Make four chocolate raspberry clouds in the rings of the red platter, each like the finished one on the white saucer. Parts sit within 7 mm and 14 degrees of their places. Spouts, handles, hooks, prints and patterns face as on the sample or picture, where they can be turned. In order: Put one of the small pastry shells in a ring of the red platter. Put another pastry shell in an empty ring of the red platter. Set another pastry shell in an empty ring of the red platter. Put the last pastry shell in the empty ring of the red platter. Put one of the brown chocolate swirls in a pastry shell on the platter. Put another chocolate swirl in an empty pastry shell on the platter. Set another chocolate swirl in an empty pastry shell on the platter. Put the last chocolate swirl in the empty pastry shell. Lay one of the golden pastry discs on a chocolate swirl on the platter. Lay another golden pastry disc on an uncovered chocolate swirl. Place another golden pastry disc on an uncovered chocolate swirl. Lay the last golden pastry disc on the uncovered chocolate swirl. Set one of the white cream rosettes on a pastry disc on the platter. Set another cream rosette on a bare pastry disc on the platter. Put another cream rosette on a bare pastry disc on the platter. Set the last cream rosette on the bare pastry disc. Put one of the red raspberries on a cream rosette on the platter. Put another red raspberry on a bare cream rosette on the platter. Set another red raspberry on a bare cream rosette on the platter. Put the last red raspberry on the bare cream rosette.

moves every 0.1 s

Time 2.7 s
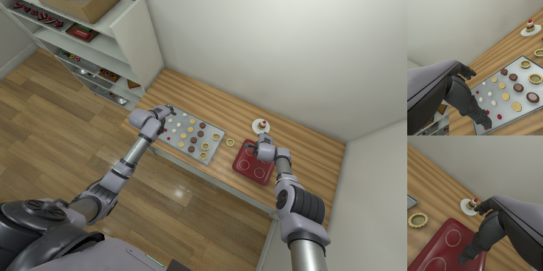C569 R577727324500600500547500588096t515488623i526605624m505606625r484606622l460602603e563619246 L454700348500600500453500412096t515512623i526395624m505394625r484394622l460398603e416649250

hold
B499497495
B495488482
B490475465
B484464450
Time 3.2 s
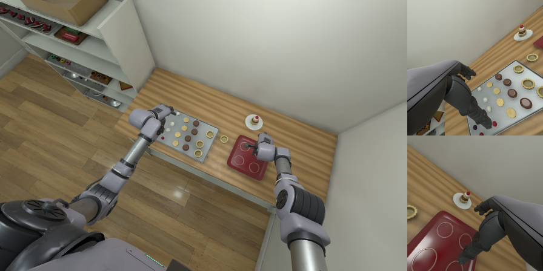C569 R577727324500600500547500588096t515488623i526605624m505606625r484606622l460602603e560620249 L454700348500600500453500412096t515512623i526395624m505394625r484394622l460398603e413649251

B480456438
B479453432
B478452430
B480456436
B482462445
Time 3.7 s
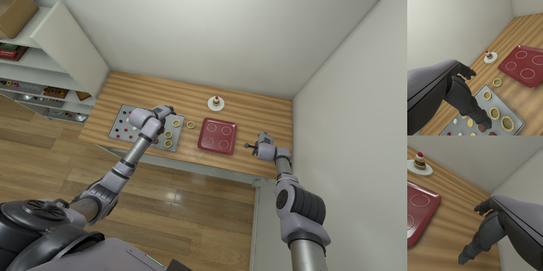C569 R577727324500600500547500588096t515488623i526605624m505606625r484606622l460602603e560619249 L455701347500600500453500412096t515512623i526395624m505394625r484394622l460398603e413649251

B487472459
B493484475
hold
hold
hold
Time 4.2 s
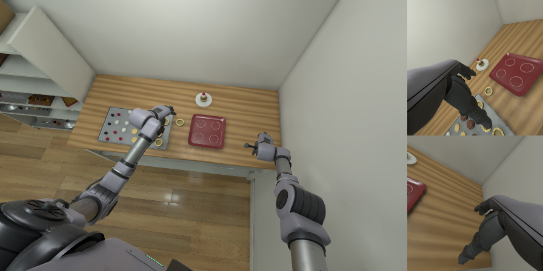C569 R577727324500600500547500588096t515488623i526605624m505606625r484606622l460602603e563619246 L454700348500600500453500412096t515512623i526395624m505394625r484394622l460398603e416649250

hold
hold
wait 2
Lr500501500
Lr502518501l501505503
Lr504548490l507532506
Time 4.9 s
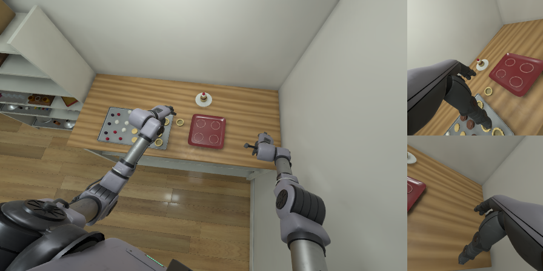C569 R577727324500600500547500588096t515488623i526605624m505606625r484606622l460602603e563619246 L454700348500600500453500412096t515512623i526395624m505394625r484398622l460399604e416649250

Lr505562461l512559488
Lr503544449l511556462
Lr501518461l505530452
Lr500502480l501506468
Lr500500492l500500490
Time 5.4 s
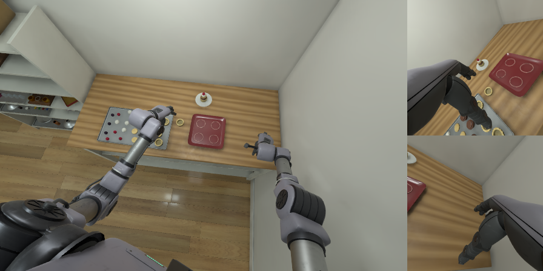C569 R577727324500600500547500588096t515488623i526605624m505606625r484606622l460602603e563619246 L454700348500600500453500412096t515512623i526395624m505394625r489460571l473463563e416649250

Lt500499500i500501500m500501500l500500497
R501500503502500499500 L499499500500501500500t500496501i500504501m500505500r500500498l500500498
R502500506505500498500 L498497501t500492501i499507501m500508500
R503500507507501498500 L496496501500502500500t500490501i499510501m500510500
R504498507507501497500e495511491 L496494501500503500500t500489500i499511500m500511500
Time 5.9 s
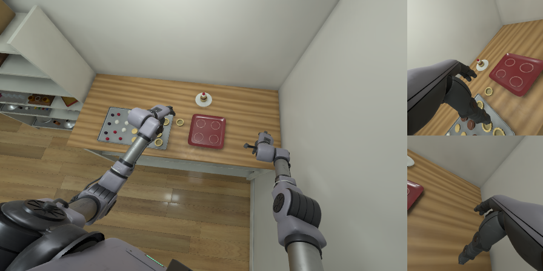C569 R578727326502600506547494588096t515488623i526605624m505606625r484606622l460602603e561623243 L454699348500600500452500413087t515504624i525403626m505402625r489460566l473463559e414648251

R504497507507501497500e492517486 L494493502500504500500t500497501i500502500m500501500
R503494506508501497500e488526477 L493491503500504500500t500484501i500506501m500508500r500500498l500500499
R502494502508501497500e486529472 L492490502500505500500t500497500i500501500m500502500r500501500l500499500
R503491501508501496500 L491489502500506500500t500499499m500505500r500500501
R503489500508501496500 L490488504500506500500t500503499i500500499r500500501l500500501
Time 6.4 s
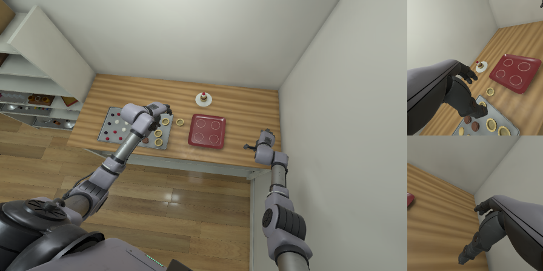C569 R580724329508598519548480585096t515488623i526605624m505606625r484606622l460602603e556634232 L450695349500600500444500417069t515494625i524410626m505410625r489460566l473462559e407645254

R503487498509501496500 L490486504500507500500t500495500i500501500m500504500
R503485495509501496500 L489487503500507500500t501480499i499508500m500510499r500500497l500500498
R503482494509502496500 L489487504500507500500t500501500i500502500m500499500r500499500l500500499
R503480491509502495500 L489487504500507500500m500497500r500500501l500500501
R503478489509501495500 L490487504499507500500l500500501
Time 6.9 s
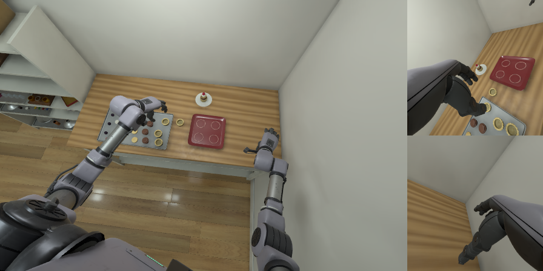C569 R582715327516593533548463580096t515488623i526605624m505606625r484606622l460602603e549644218 L444688351500600501434500425062t515490625i524413626m505413625r489460566l473462559e397639259

R503475486509501495500 L489487503499507500500
R504473484509501495500 L489486504500507500500i500499500
R504471481509502494500 L489486504500507500500
R505469478509502493500 L490487503500507499500
R504468477508501493500 L490487503500507499500
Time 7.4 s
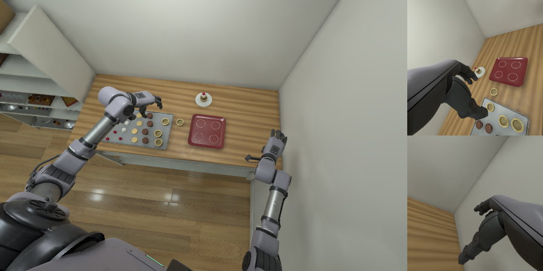C569 R584700318526584547545446571096t515488623i526605624m505606625r484606622l460602603e542651201 L439681353500600500425500434068t515495625i524412626m505412625r489460566l473462559e387630264

R504466475508500493500 L489487504500506500500
R503464473508500493500 L490486504500506500500
R503462472507500492500 L490487504500507500500
R501460470507500491500 L489487504500507500500
R500460470506499491500 L489487504500507500500
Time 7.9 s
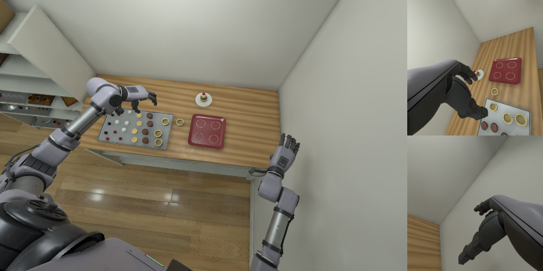C569 R585680304537573558536431563096t515488623i526605624m505606625r484606622l460602603e538653182 L433674355500600500418500443068t515495625i524412626m505412625r489460566l473462559e379620269

R498460470506498491500 L489487503500507500500
R496459470506498491500 L490487503500507500500
R493457470506497490500 L489487504500507500500
R490457470505496490500 L490487504500506500500
R488458471505495490500 L491488503500506500500
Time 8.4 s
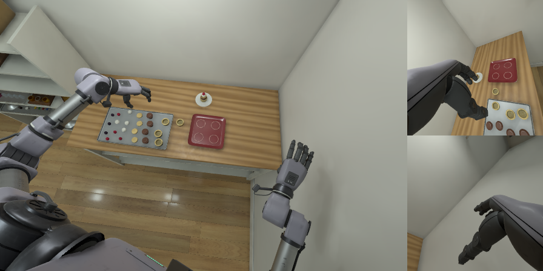C569 R583657289545559567521420557096t515488623i526605624m505606625r484606622l460602603e538650162 L428667357500600500411500454068t515495625i524412626m505412625r489460566l473462559e373610274

R485459473504494490500 L492490502500505500500
R482460474504494490500 L493492502500504500500
R480462476503493491500 L494493502500504500500
R478464477503492491500 L495494502499503500500
R478467480503492492500 L497496502499502500500
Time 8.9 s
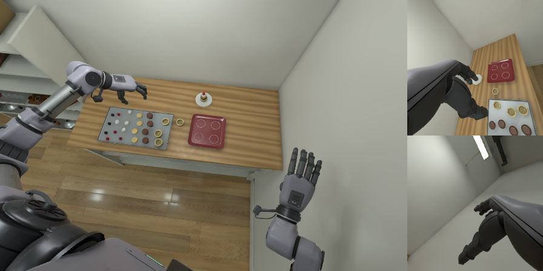C569 R573636275546547575500415553096t515488623i526605624m505606625r484606622l460602603e544643145 L424662358500600500408500461068t515495625i524412626m505412625r489460566l473462559e371604276

R485479487502495495500 L498498501500501500500
R494491495501498498500
hold
hold
hold
hold
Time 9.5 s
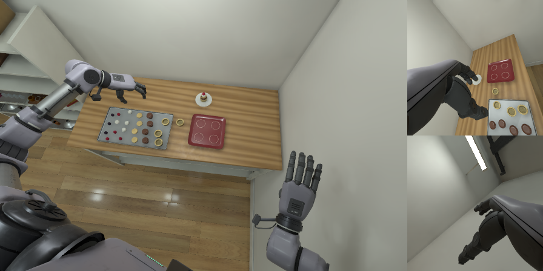C569 R569630272545544578494414551096t515488623i526605624m505606625r484606622l460602603e547641141 L424662358500600500407500462068t515495625i524412626m505412625r489460566l473462559e371604277

R500501500
R500503500 L500503500
R500507500e501506500 L500506500e500506500
R500510500e502511500 L500510500e499510500
R500513500e502516500 L500514500e499514500
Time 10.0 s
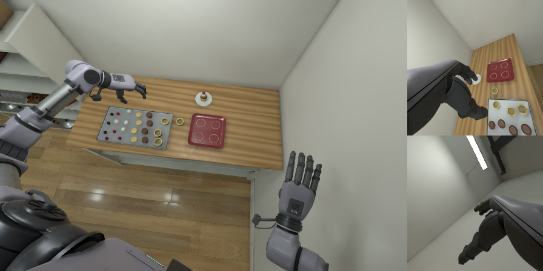C569 R569631272545544578494414551096t515488623i526605624m505606625r484606622l460602603e547640141 L424662358500600500407500462068t515495625i524412626m505412625r489460566l473462559e371603276

R500516500e501518500 L500517500e500517500
R500520500e501520500 L500520500e500520500
R500523500e499521500 L500522500e501523500
R500526500e497521499 L500526500e502526499
R500527500e497522499 L500527500e503527499
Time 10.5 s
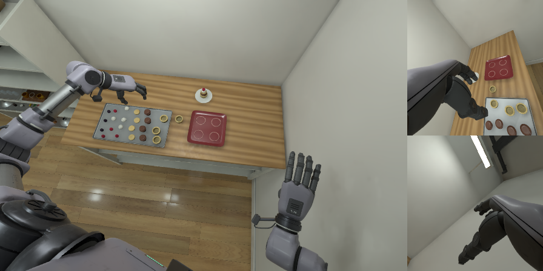C569 R569632272545543578494414551096t515488623i526605624m505606625r484606622l460602603e546640141 L424664358500600500407500462068t515495625i524412626m505412625r489460566l473462559e372604276

R500523500e500521500 L500522500e501523500
R500522500e500521500 L500521500e500522500
R500521500e501521500 L500522500e500521500
R500522500e500522500 L500523499e500523500
R500520500e502521500 L500520500e499520500
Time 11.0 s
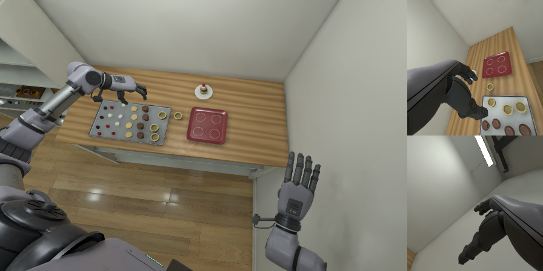C569 R569632272545543578493414551096t515488623i526605624m505606625r484606622l460602603e545640141 L424664358500600500407500462068t515495625i524412626m505412625r489460566l473462559e372604276

R500521500e501522500 L500521500e500521500
R500522500e500522500 L500522500e500523500
R500522500e500522500 L500521500e500522500
R500522500e500522500 L500522500e500522500
R500522500e501522500 L500521500e500522500
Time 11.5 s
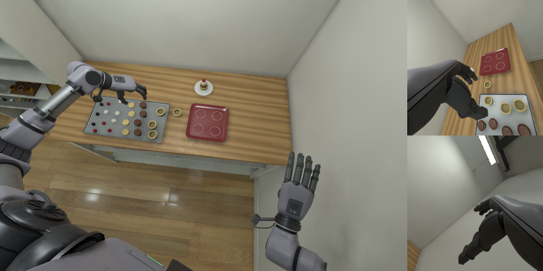C569 R569632272545544578494414551096t515488623i526605624m505606625r484606622l460602603e545640140 L424664358500600500407500462068t515495625i524412626m505412625r489460566l473462559e372604276

R500520500e502521500 L500520500e500521500
R500522500e500521500 L500522500e501522500
R500522500e500521500 L500522500e501523500
R500521500e500521500 L500521500e500521500
R500520500e501521500 L500520500e500520500
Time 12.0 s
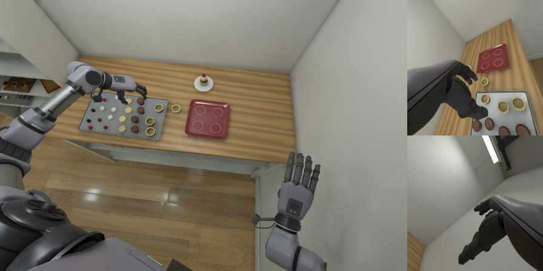C569 R569632272545543578494414551096t515488623i526605624m505606625r484606622l460602603e545640141 L424664358500600500407500462068t515495625i524412626m505412625r489460566l473462559e372604276

R500520500e501521500 L500520500e500520500
R500520500e501521500 L500520500e500520500
R500522500e500521500 L500521500e500522500
R500521500e501521500 L500521500e500521500
R500522500e500521500 L500522500e500522500
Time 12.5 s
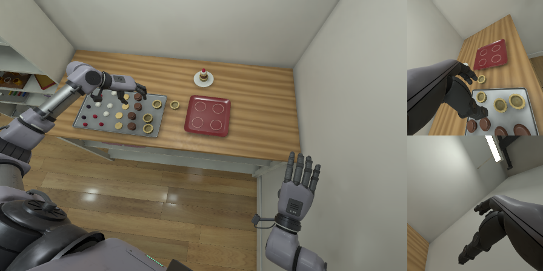C569 R569632272545544578494414551096t515488623i526605624m505606625r484606622l460602603e546640140 L424664358500600500407500462068t515495625i524412626m505412625r489460566l473462559e372604276

R500522500e500522500 L500523500e501523500
R500521500e501522500 L500521500e500521500
R500520500e502521500 L500519500e499520500
R500522500e500521500 L500522500e500522500
R500522500e500521500 L500522500e500522500
